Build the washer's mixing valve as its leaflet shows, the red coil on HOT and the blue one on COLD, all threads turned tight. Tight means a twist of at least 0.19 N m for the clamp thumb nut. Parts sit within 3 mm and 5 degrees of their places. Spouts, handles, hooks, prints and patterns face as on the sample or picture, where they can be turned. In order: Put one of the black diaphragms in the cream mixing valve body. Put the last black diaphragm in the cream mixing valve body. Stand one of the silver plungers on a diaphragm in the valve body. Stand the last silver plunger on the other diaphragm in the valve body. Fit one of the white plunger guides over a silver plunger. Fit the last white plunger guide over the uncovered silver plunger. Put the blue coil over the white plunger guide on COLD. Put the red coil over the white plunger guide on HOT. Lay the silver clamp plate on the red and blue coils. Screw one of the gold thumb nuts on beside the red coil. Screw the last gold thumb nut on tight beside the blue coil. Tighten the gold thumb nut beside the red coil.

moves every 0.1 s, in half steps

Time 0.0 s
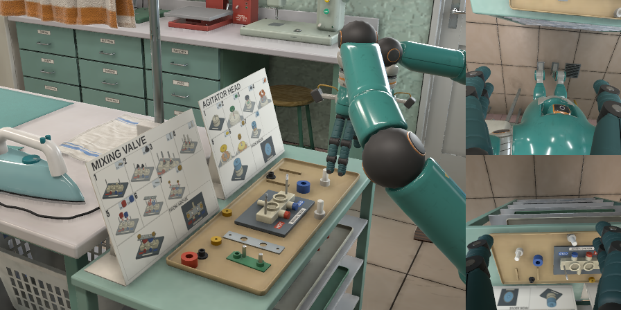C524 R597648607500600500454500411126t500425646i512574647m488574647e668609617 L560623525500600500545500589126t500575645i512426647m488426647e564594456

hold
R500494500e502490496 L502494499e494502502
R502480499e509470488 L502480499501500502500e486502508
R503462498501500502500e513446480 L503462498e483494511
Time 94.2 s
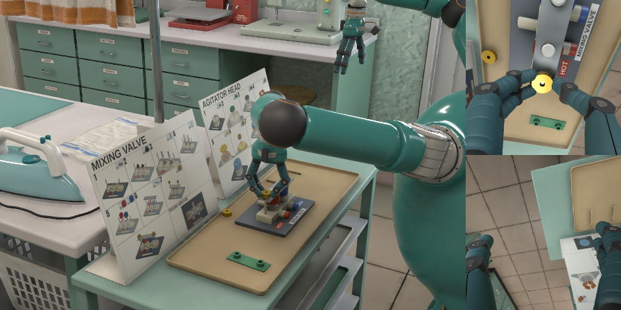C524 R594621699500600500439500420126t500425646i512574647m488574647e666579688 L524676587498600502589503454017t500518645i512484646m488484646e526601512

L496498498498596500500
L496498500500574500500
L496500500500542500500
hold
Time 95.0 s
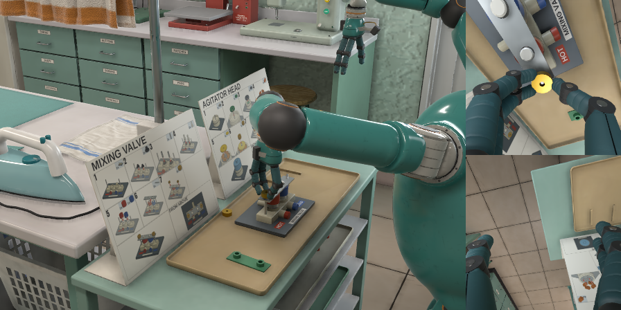C524 R594621699500600500439500420126t500425646i512574647m488574647e666579688 L524676586500600502550502414017t500518645i512484646m488484646e526602512

L500500500500490502500t500495498i500503499m500503499
L500498500500480500500t500501500i500499500m500499500
L500496500500466498500t500502500i500498500m500498500
L500496500500436500500t500503500i500497500m500497500e502492504
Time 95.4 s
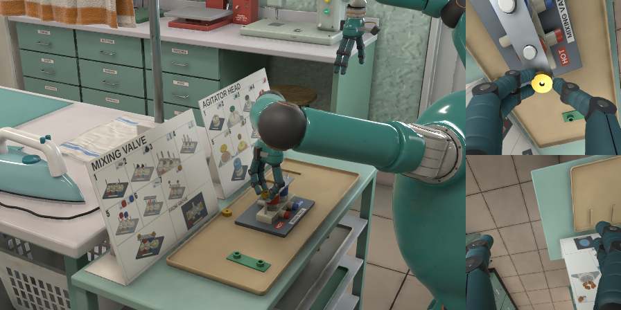C524 R594621699500600500439500420126t500425646i512574647m488574647e666579688 L524676586500600502562502422021t500520645i512482647m488481646e526602512

L502498502500406500500t500504500i500496500m500497500
L502500502502390500500t500503500e502490506
L502502502502384498500i500497500m500498500
L500500502502382500500t500501500m500498500
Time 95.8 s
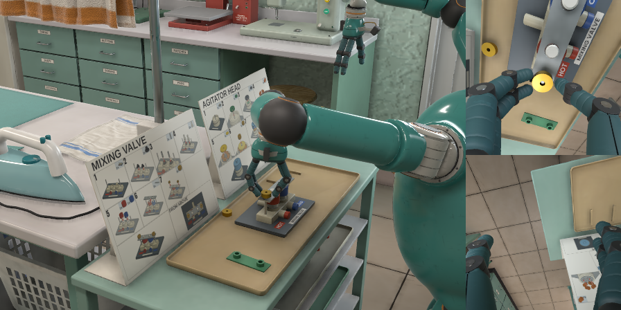C524 R594621699500600500439500420126t500425646i512574647m488574647e666579688 L524676587498600501597502476028t500523645i512479647m488479647e526600513

L500500502500382500500e500492510
L500500502500380498500i500499500
L500498502502380498500e502490508
L498502500500380500500
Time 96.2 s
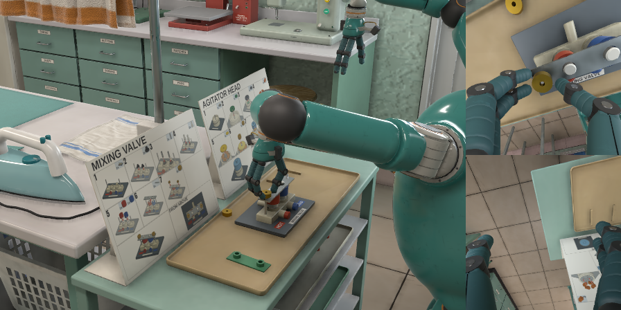C524 R594621699500600500439500420126t500425646i512574647m488574647e666578687 L524676587498600499581502559030t500524645i512477647m488477647e526599515

L498500502500380500500
L498500502502382500500e502490506
L498500500502382500500
L498500500500382500500
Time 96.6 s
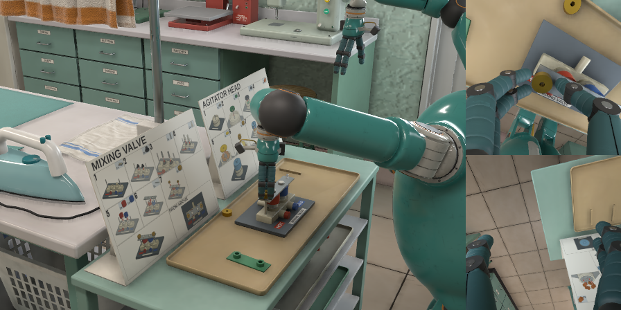C524 R594621699500600500439500420126t500425646i512574647m488574647e666579688 L524676587499600498495502600030t500524645i512477647m488477647e526597516

L498498500500382498500
L498500500502382498500e504490500
L498500498502380500500
L498498498500380500500
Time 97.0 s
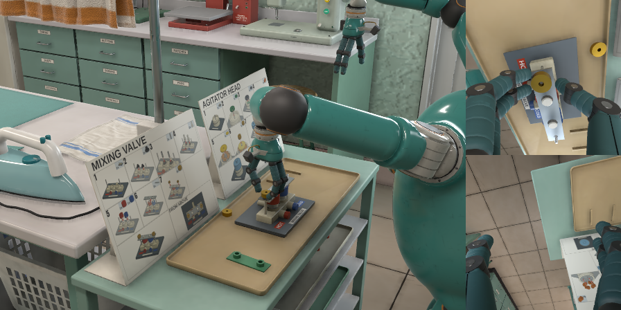C524 R594621699500600500439500420126t500425646i512574647m488574647e666578687 L523676587501600499420502560030t500524645i512477647m488477647e527596516

L500502498500382498500
L500500498500382500500e504490498
L500500498500382500500
L502500498502380500500
